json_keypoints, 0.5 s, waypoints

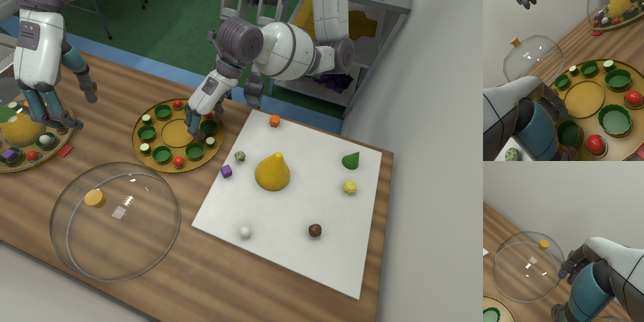R 840 -54 237, 0 0 -100, 100 9 0, 48, tips 21 24 153, 34 92 155, 9 92 154. L 646 121 42, 0 0 -100, -94 34 0, 59, tips 21 -18 153, 34 -97 154, 9 -97 154. Base. Camera 1049 360 624, -47 -15 -87, -35 94 3
{"right": {"points": [839.2, -54.0, 356.9, 805.7, -57.1, 236.8, 873.5, -51.1, 237.0], "thumb": [21.4, 23.9, 153.2], "index": [33.7, 92.5, 154.6], "middle": [8.7, 92.3, 154.5]}, "left": {"points": [646.0, 121.3, 162.0, 608.4, 134.3, 42.1, 682.6, 107.4, 42.0], "thumb": [20.8, -17.9, 152.9], "index": [33.9, -96.9, 154.3], "middle": [9.0, -97.4, 154.4]}, "base": [0.0, 0.0, 0.000]}

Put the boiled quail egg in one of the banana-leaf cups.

{"right": {"points": [839.0, -54.3, 356.8, 805.4, -57.3, 236.7, 873.4, -51.3, 237.0], "thumb": [21.5, 23.5, 153.3], "index": [33.7, 92.0, 153.9], "middle": [8.7, 92.2, 154.5]}, "left": {"points": [683.9, 153.3, 195.4, 646.7, 166.7, 75.6, 719.7, 139.2, 75.3], "thumb": [20.9, -18.6, 152.9], "index": [33.9, -97.5, 154.3], "middle": [8.9, -97.9, 154.4]}, "base": [0.0, 0.1, 0.000]}
